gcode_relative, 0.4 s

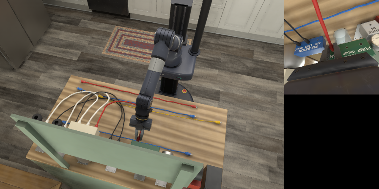R 730 -53 130, 52 0 -86, -1 100 -1, 16. Base. Camera 1177 99 1288, -52 -15 -84, -26 97 -1

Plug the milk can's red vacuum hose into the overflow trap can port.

G91 G1 X13.9 Y0.0 Z0.3 A0.3 B-0.4 C0.1 S8.0
M100 (base) -0.4 0.0 0.0
